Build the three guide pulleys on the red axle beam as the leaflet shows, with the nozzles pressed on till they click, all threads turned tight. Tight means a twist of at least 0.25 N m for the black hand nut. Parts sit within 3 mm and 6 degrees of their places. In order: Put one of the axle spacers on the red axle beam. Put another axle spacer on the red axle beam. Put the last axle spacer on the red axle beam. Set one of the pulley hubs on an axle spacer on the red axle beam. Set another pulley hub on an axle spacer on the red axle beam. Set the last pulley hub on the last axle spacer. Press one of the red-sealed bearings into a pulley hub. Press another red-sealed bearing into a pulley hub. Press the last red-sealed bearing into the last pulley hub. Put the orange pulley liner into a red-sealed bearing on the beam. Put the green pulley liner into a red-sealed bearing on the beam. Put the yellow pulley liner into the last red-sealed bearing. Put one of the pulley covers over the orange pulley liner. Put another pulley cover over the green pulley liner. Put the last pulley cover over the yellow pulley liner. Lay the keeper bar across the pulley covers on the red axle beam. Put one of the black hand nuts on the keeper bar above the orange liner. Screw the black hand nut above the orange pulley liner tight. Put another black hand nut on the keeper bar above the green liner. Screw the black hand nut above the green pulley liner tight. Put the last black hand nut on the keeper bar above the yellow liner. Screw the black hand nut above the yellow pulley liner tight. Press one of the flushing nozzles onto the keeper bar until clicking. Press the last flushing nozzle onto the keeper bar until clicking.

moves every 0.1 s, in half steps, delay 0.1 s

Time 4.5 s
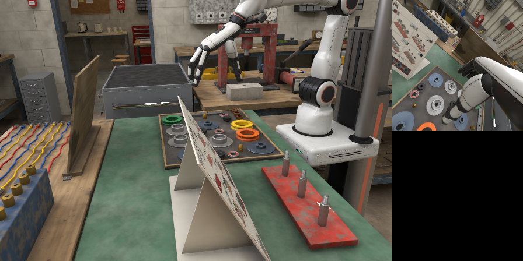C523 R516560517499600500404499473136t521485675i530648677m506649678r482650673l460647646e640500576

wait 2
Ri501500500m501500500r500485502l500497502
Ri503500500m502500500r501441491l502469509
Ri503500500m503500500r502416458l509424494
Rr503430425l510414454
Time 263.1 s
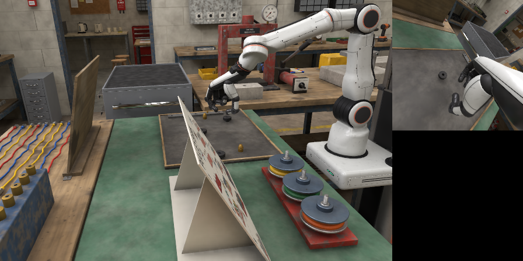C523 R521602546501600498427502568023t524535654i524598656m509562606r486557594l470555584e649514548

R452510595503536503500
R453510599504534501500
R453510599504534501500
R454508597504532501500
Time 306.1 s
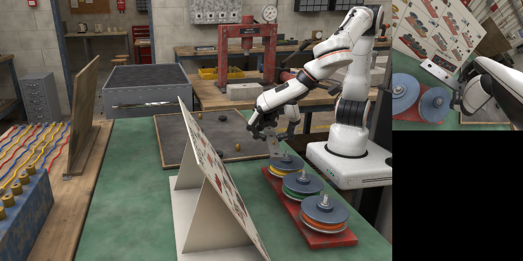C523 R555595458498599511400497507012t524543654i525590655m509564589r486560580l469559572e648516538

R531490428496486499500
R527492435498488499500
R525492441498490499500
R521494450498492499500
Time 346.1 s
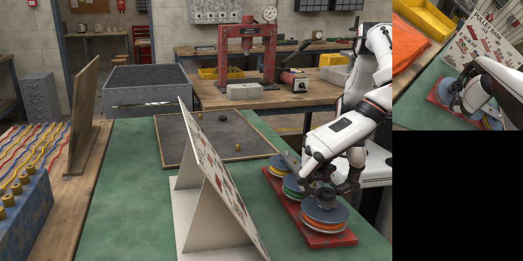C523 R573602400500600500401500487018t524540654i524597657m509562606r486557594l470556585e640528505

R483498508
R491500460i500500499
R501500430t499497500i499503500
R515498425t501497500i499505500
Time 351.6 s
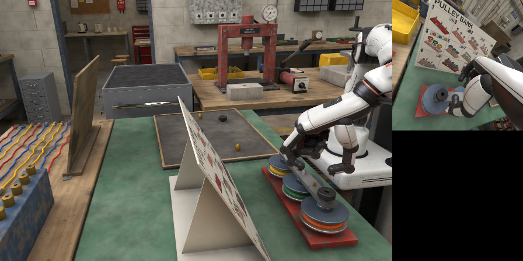C523 R567590408499600500405499530029t523532655i523601657m509562605r486558593l469555585e637534498

R451502598500496500500
R451504600
R451504600500496500500
R451506600502494501500
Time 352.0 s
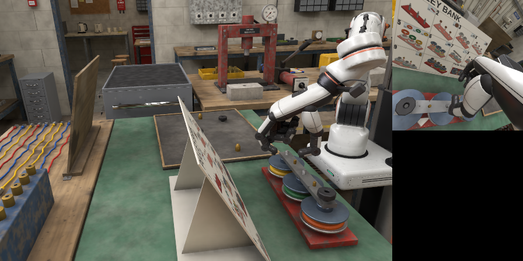C523 R556591430500600499404500527029t523532655i523601657m509562605r486557594l470555585e638523515

R451508600501494502500
R451508600501494502500
R453508601500492500500
R453510599500490500500
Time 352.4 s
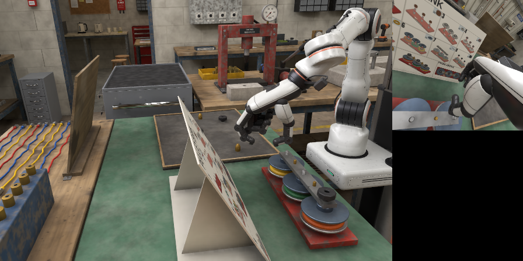C523 R545593451500600499402500522029t523532655i523601657m509562605r486557594l470555585e641518529

R453514601501490502500
R453514601501488502500
R453514599502486501500
R453516601500486500500
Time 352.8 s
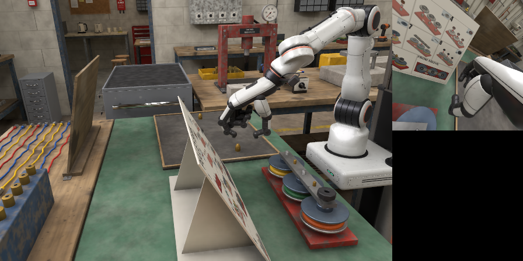C523 R534597473500600499401500512029t523532655i523601657m509562605r486557594l470555585e645516540

R453516601499488502500
R453514601499488502500
R453514599501490502500
R453514599501490502500
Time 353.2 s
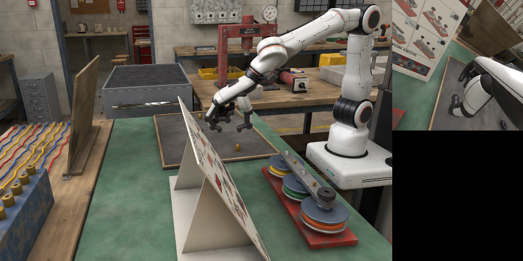C523 R524601495500600499400501502029t523532655i523601657m509562605r486557594l470555585e647515545

R453514599499490502500
R451514598499492502500
R451514600501492502500
R454514597501492502500
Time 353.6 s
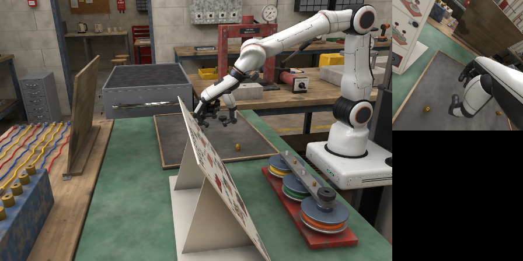C523 R513604516500600499400500494029t523532655i523601657m509562605r486557594l470555585e644515547

R455514593499494502500
R457516585500494500500
R466516569
R474518555501496502500
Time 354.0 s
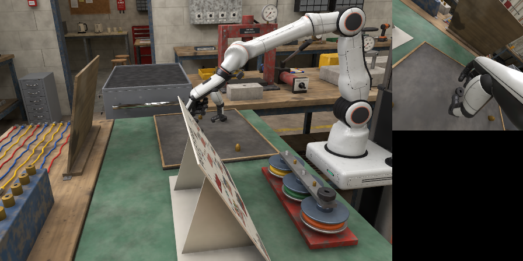C523 R503608536500600499401500489029t523532655i523601657m509562605r486557594l470555585e636517549

R482518541
R487520530
R493518517
R497516512
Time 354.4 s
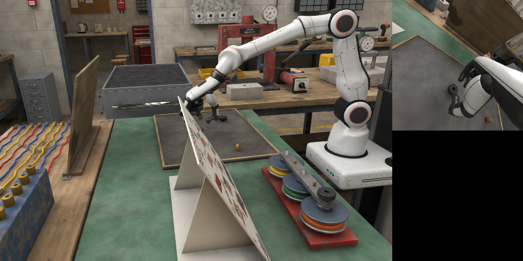C523 R499612544500600499401500487029t523532655i523601657m509562605r486557594l470555585e631518551

R499510504500498500500
R502506501
R502502501
hold
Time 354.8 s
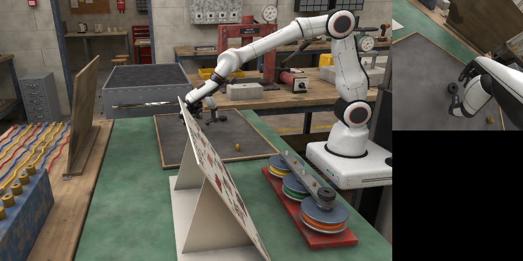C523 R499615545500600499401500486029t523532655i523601657m509562605r486557594l470555585e629518551

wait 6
R502498499
hold
hold
R497512497
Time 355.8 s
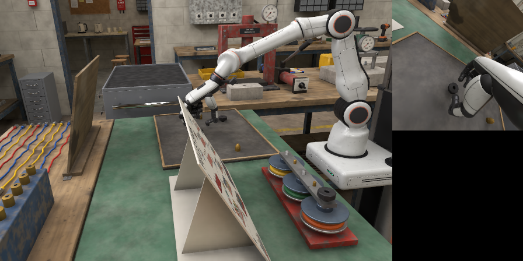C523 R499615545500600499401500487029t523532655i523601657m509562605r486557594l470555585e629518551

R491526493
R491534495
R496532499t501502499i500498499
R502524501t500502500
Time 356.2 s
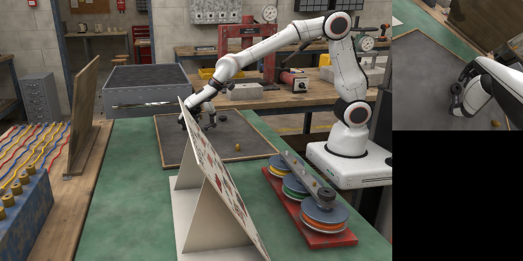C523 R497621544500600499401500487028t523532655i523601657m509562605r486557594l470555585e625520551

R504516499t501506499i501495498m500500497r500500497l500501498
R502506501t500502500i500499500m499500500r500500501l501500500
Rm500500501r500500501l500500501
Rt500499500
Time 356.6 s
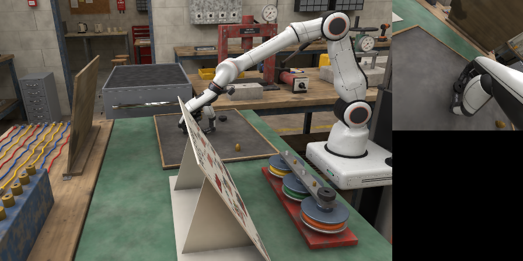C523 R497624544500600499401500486022t523536655i524597656m509561604r486557593l470556584e625520551

R502498501t501502500i500498501
Rt501505500i500496501
Rt501505500i501495500
Rt500499500i500499500
Rt500503498i501495498m500500498r500500498l501500498
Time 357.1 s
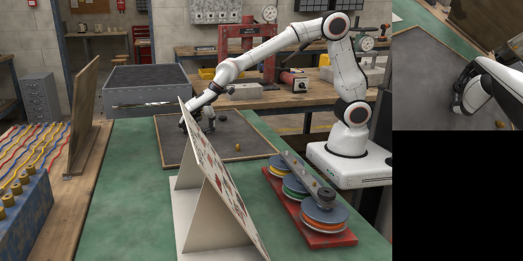C523 R497624544500600499401500487019t524538655i524596657m509562605r486557594l469555585e625520551

Rt500509496i501491496m500500495r500500496l501500496
R502498501502500501500t501514495i502487495r500500496
Rt501512496m500500495r500500496l501501496
Rt501512497m500500495r500500496l501501496
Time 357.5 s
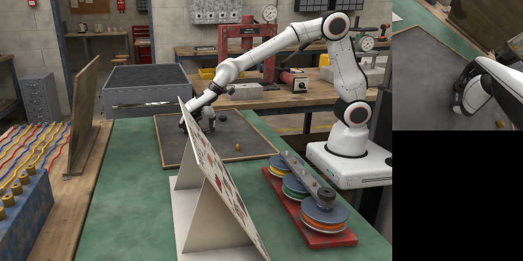C523 R497624544500600500401500487017t524539654i524594656m509562601r486557590l470556582e625520551

Ri502488496r500501496
Rt501512496m500500496r500501496l500501497
R502494501m500500496r500501496l500501497
R502478501
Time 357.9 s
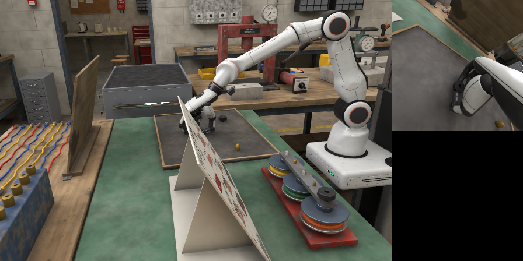C523 R497624544500600500401500487017t524539654i524594656m509562596r486557586l470557577e625520551

R503456497m500500496r500501496l500501497
R514440481
R529434458500498500500m500501497r499501497l500501498
R543446435500496500500i502487495m500502498r499502498l500501498
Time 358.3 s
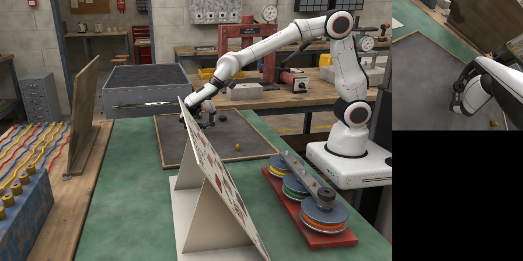C523 R498616542499600500401499487017t524540654i524594656m509562591r486558581l469558574e629519550

R552462419501494498500
R557474410501492498500
R557480408500492500500
R560482407498490499500
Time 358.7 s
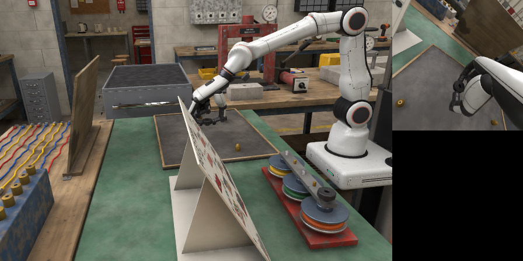C523 R508607525499600501402499483018t524540654i524594656m509564589r486560579l469559572e640516548

R559482409499488498500
R559480409499488498500
R557480410499486498500
R557478410499486498500
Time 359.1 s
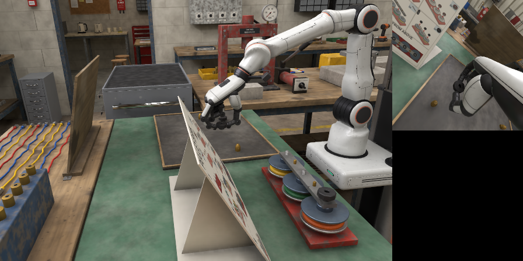C523 R521603505499600501403499475018t524540654i524594656m509564589r486560579l469559572e648515548

R557478410499484498500
R557478410499482498500
R557476408499482498500
R557476408498482499500
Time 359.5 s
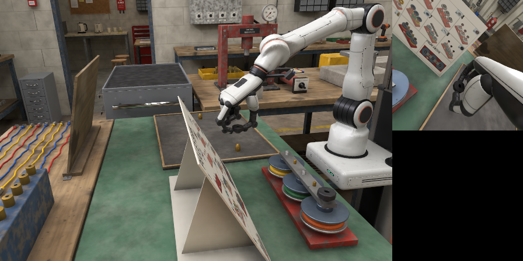C523 R533598485499600501407499464018t524540654i524594656m509564589r486560579l469559572e652514548

R557478408496482499500
R557480410497482497500
R557480410499482498500
R557484408499482498500
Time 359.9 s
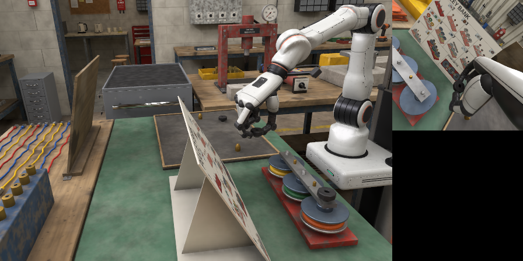C523 R545594465499600501412499452018t524540654i524594656m509564589r486560579l469559572e653514548

R554488411496484499500
R550494421496488499500
R546496428499490498500
R541502437499492498500
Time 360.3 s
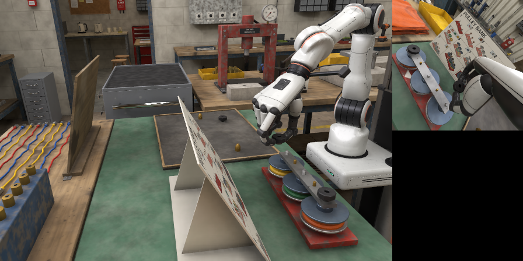C523 R557591445499600501418499443018t524540654i524594656m509564589r486560579l469559572e651515544

R534506445498494499500
R530508454
R525512463498496499500
R521514471
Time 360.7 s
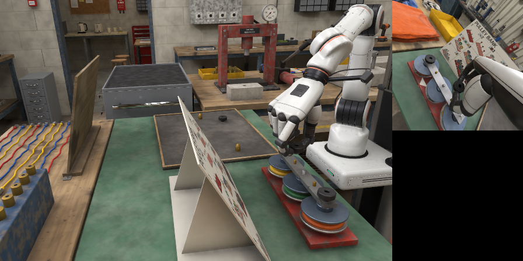C523 R565592432499600501421500439018t524540654i524594656m509564589r486560579l469559572e648515539

R515516477498498499500
R511514484
R507514490498498499500
R505512495
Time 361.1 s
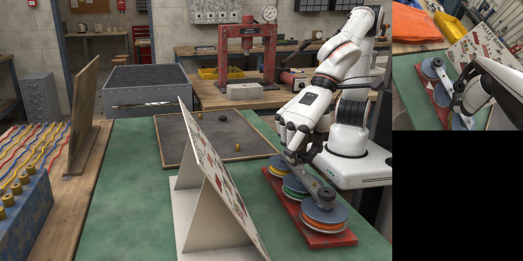C523 R568596427499600501422500438018t524540654i524594656m509564589r486560579l469559572e647516536

R502510499
R502508501
R501506502
R501502502
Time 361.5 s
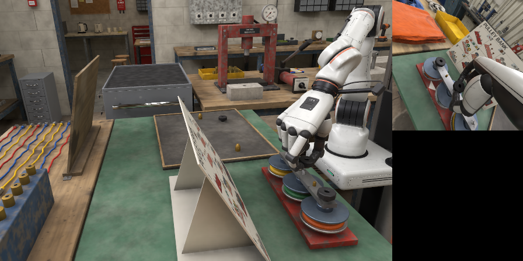C523 R569599425500600500422500437018t524540654i524594656m509564589r486560579l469559572e647516536

hold
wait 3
R499498504
hold
hold
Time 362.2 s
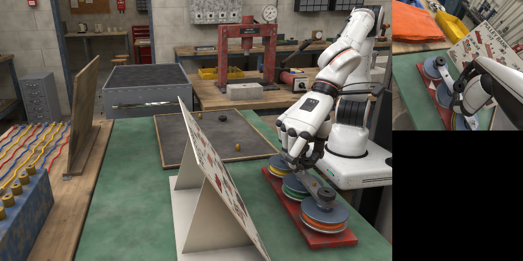C523 R569599426500600500422500437018t524540654i524594656m509564589r486560579l469559572e647516536

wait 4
R499504504
R496512505
R496516505
R499512504
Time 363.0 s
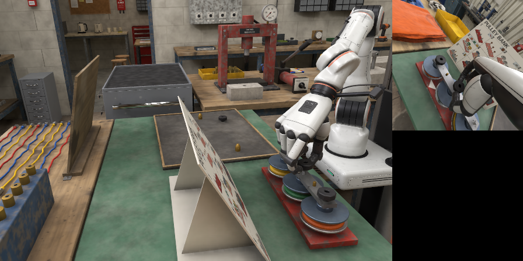C523 R568601426500600500422500437018t524540654i524594656m509564589r486560579l469559572e647516535

R501506502
hold
hold
R501500502500516500500t501514495i502485493r500501500
